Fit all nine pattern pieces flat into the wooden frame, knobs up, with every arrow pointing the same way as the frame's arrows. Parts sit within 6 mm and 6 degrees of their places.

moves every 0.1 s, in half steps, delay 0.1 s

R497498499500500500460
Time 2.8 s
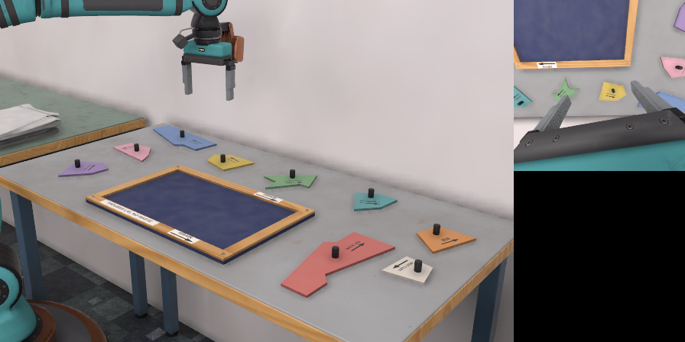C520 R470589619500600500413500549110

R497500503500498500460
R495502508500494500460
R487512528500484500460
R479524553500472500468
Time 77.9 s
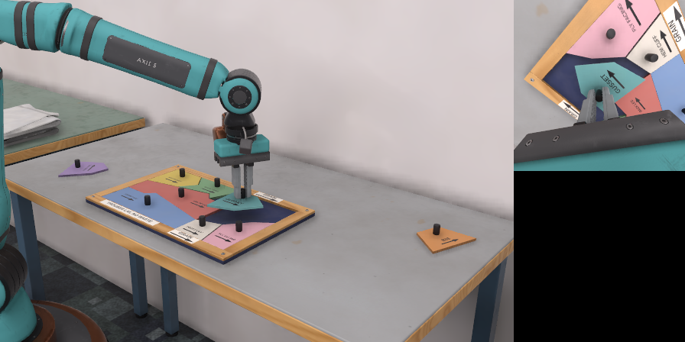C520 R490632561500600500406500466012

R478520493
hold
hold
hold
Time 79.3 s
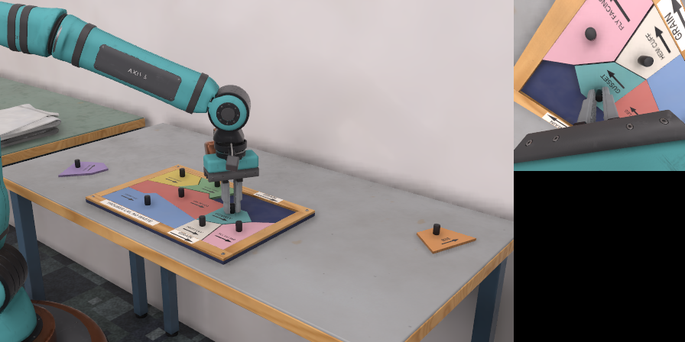C520 R486640560500600500405500469012

hold
R497500499500500500525
hold
hold
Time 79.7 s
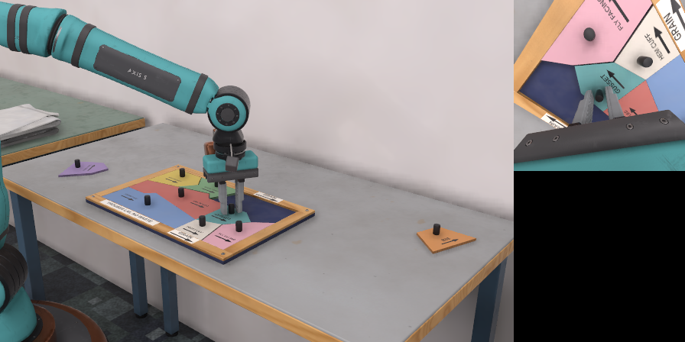C520 R485640560500600500405500469033

hold
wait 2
R498488501
R496478501
R491460505
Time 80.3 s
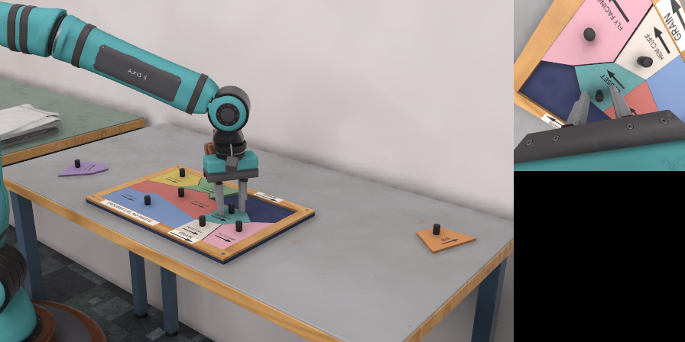C520 R485639560500600500405500469037

R479448512
R454448530
R427458551
R403474571
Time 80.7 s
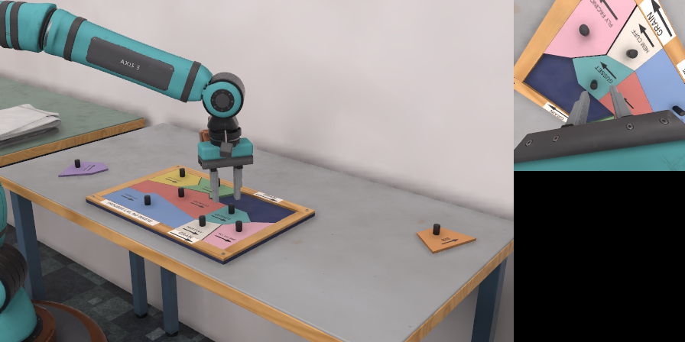C520 R481632563500600500405500469037

R387484581
R380494585
R377496587
R377498589
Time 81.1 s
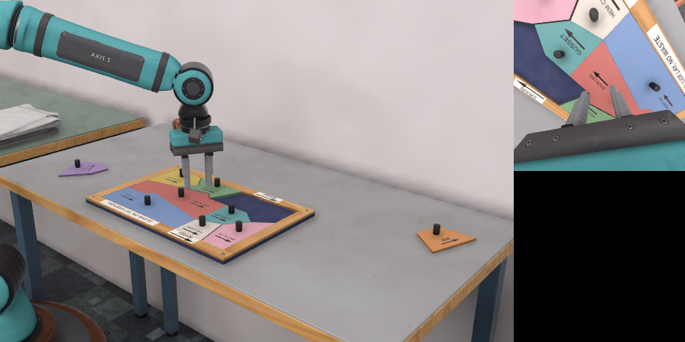C520 R464630576500600500405500469037

R375498589
R375498589
R377498589
R377498589
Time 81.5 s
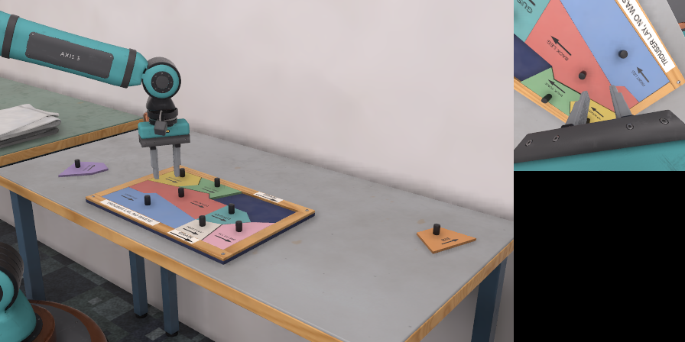C520 R444630590501600499405500469037

R377498589503498501500
R375498589
R377498589
R377500589
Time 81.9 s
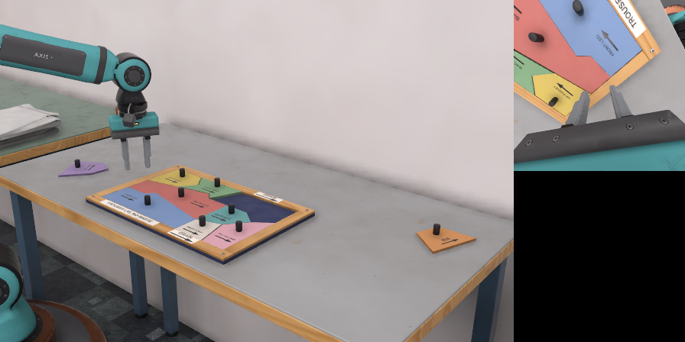C520 R424630605501600499405500469037

R377498589
R379500588
R380500585
R382504585
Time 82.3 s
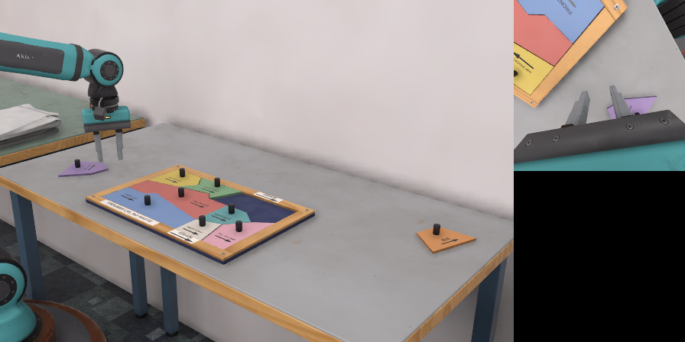C520 R404630619501600499405501468037

R384508584
R391514579
R403518571
R430516552
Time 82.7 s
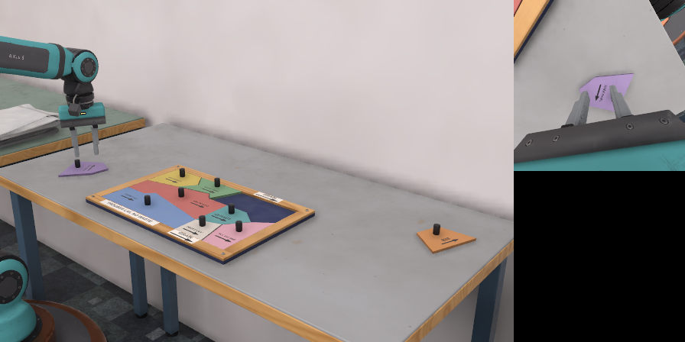C520 R386632632501600500405501468037

R456510531
R478504517
hold
hold
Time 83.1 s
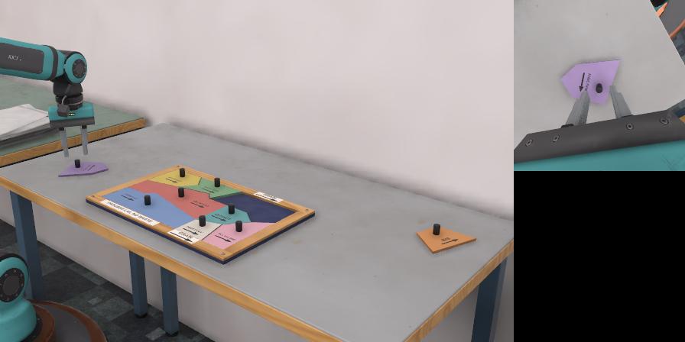C520 R379634638500600500405500468037

hold
hold
R499498498
hold
R501500497
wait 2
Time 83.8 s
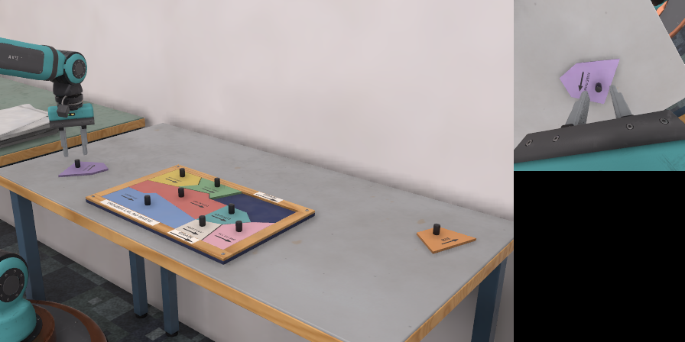C520 R379634638500600500405500468037

hold
R501510497
R502522499
R502536499
R502542499
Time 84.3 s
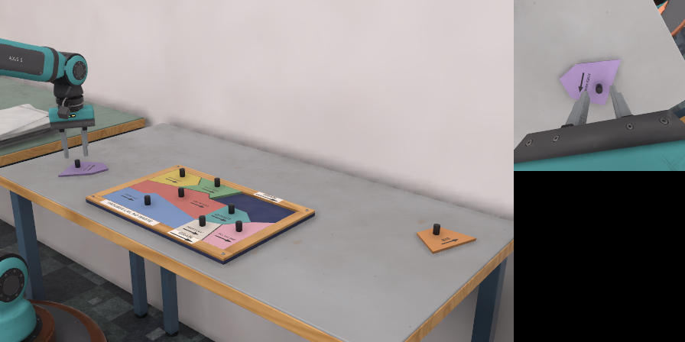C520 R379635638500600500405500468037

R500536500
R500522500
R499510498
hold
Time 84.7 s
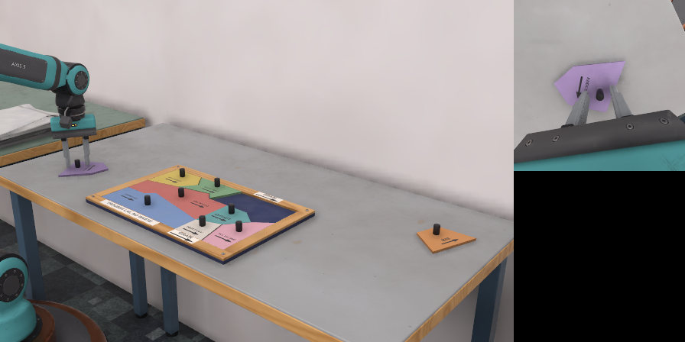C520 R379641638500600500405500468037

hold
R499498498500500500462
hold
hold
hold
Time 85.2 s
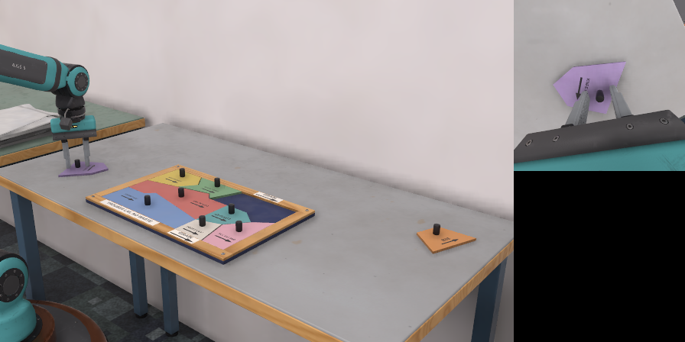C520 R379642638500600500405500468037

hold
hold
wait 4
R499488498
R499472498
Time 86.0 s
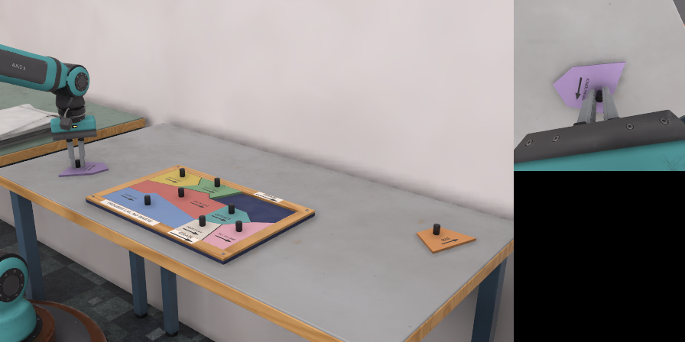C520 R379642638500600500405500468012

R507446495500506500500
R519426489500514500500
R544426475500526500500
R568442460500536500500
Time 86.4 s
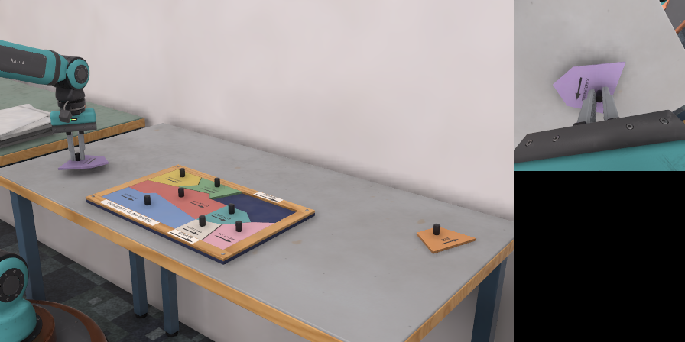C520 R380635638500600500404500471012

R589464447499544498500
R602482441499548498500
R608494436499550498500
R610498435497550499500
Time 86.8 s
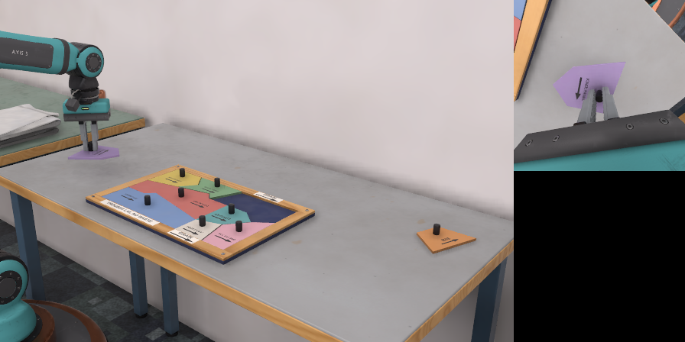C520 R393628631499600501400499493012

R612500435497550499500
R612500435497550499500
R612500435499552498500
R612500435499550498500
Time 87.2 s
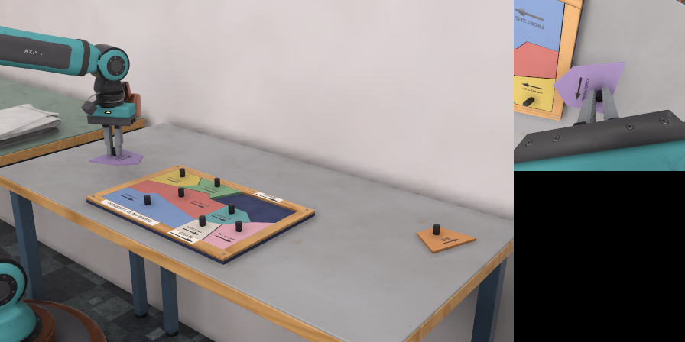C520 R411628620499600501402499521012

R610500435499550498500
R610498435497550499500
R610498435497550499500
R612500435497550499500
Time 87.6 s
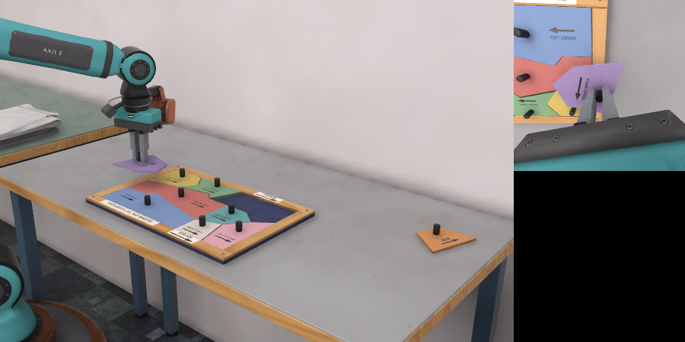C520 R429628610499600501412499548012

R612500435497550499500
R612500435499550498500
R610500435499550498500
R610498435499552498500
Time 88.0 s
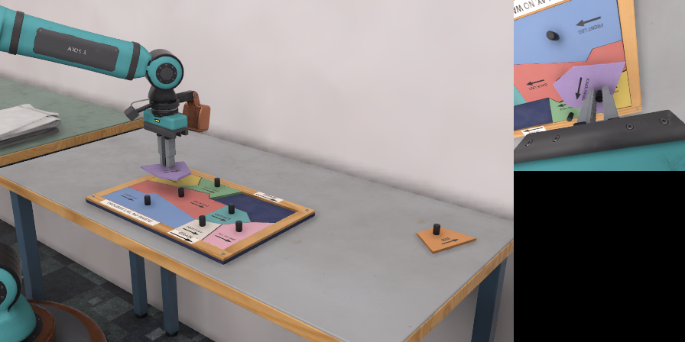C520 R447628600499600501429499571012

R610500435497552499500
R610500435497550499500
R611500437497550499500
R609498438499550498500
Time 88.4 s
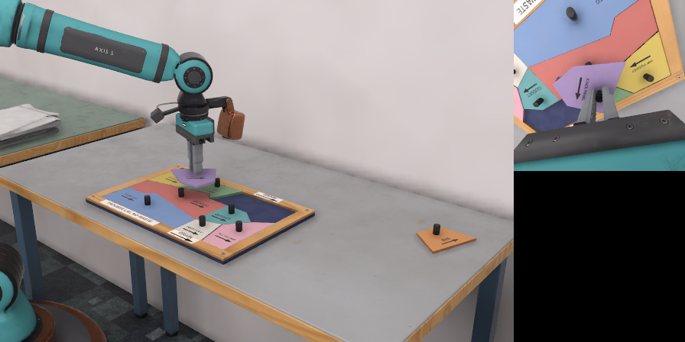C520 R466628590500600501453499588012

R609498438499550498500
R608498436499550498500
R610500435498550501500
R609502438498550501500
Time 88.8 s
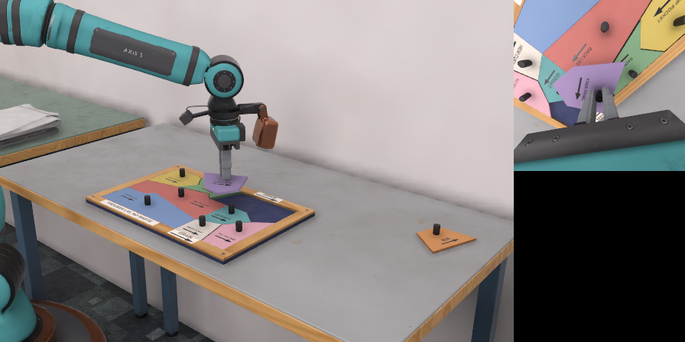C520 R484628580500600501479499598012

R607514439500550500500
R600528441499548498500
R581540453499542498500
R556544466499534498500
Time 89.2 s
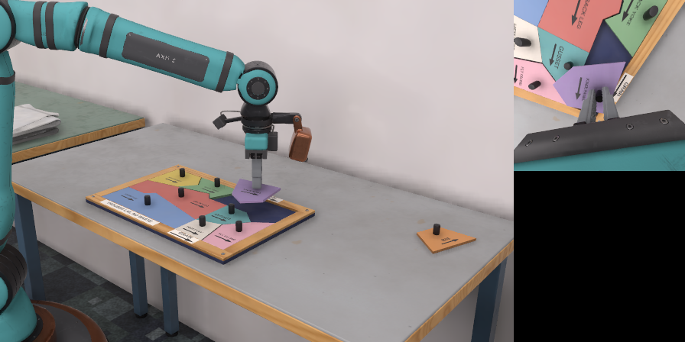C520 R502630570499600501508499600012

R532534482
R512520491499510498500
hold
hold
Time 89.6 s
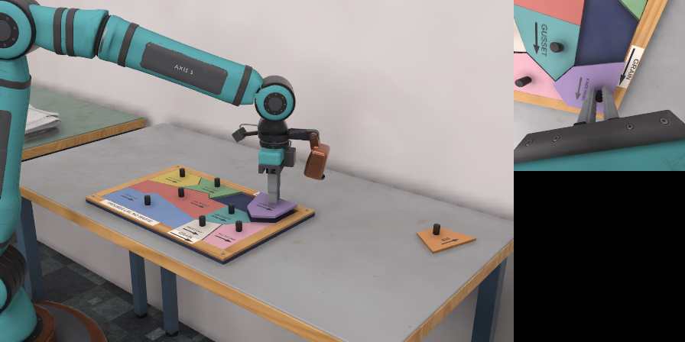C520 R509636566500600501522499598012

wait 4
R498496501
hold
hold
R496498501
R496502501
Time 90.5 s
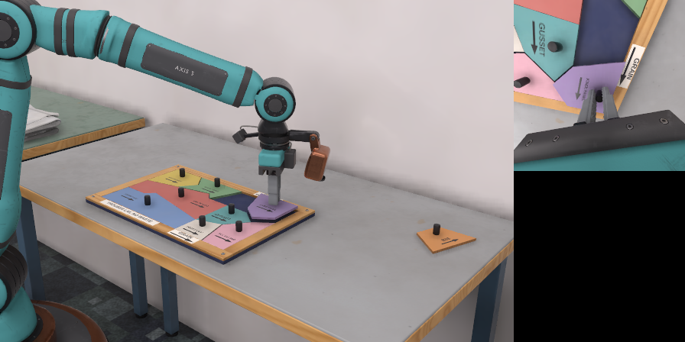C520 R509637566500600500523500597012

R496504501
R497508499
R497510499
R501510497
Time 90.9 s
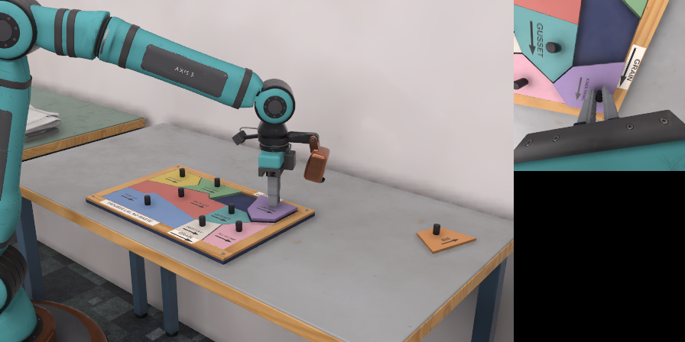C520 R509638566500600500523500597012

R502508499
hold
hold
hold
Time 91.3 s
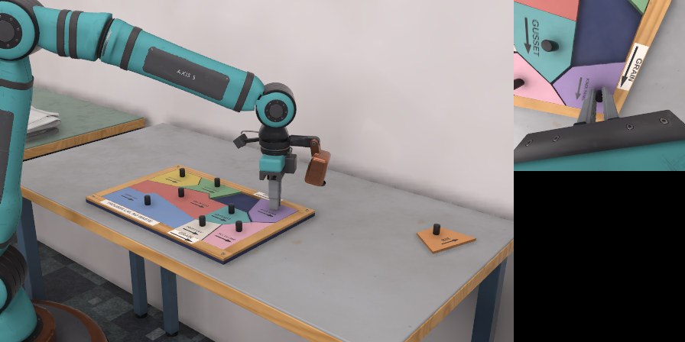C520 R510640566500600500523500597012

R497498499500500500525
hold
hold
hold
hold
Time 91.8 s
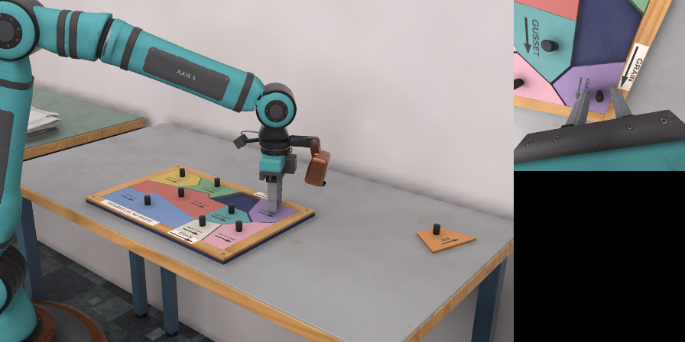C520 R510640566500600500523500597037

hold
R497488499
R499478498
R506462498
R517450494
R545450483
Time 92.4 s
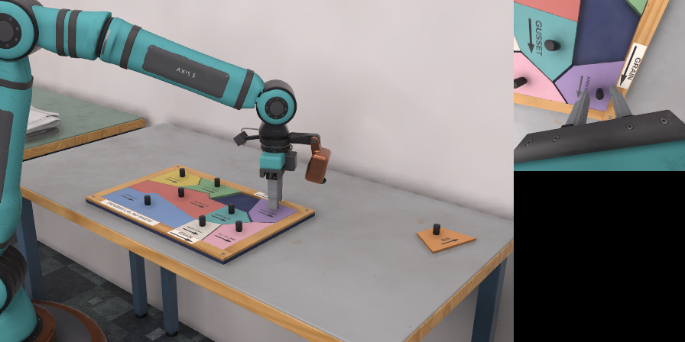C520 R510637566500600500523500597037

R575460472
R602476464
R617488458
R625494458
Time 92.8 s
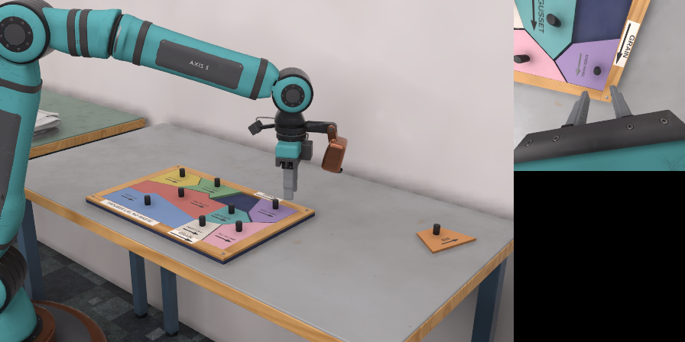C520 R520631562500600500523500597037

R626496455
R628498454
R628498454
R629498456
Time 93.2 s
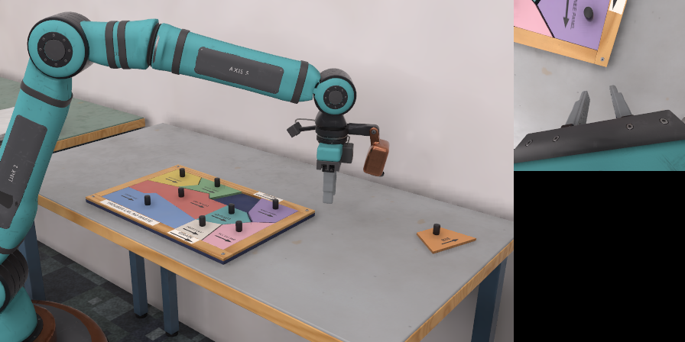C520 R541630555500600500523500597037

R629498456
R628498454
R628500454
R626504455
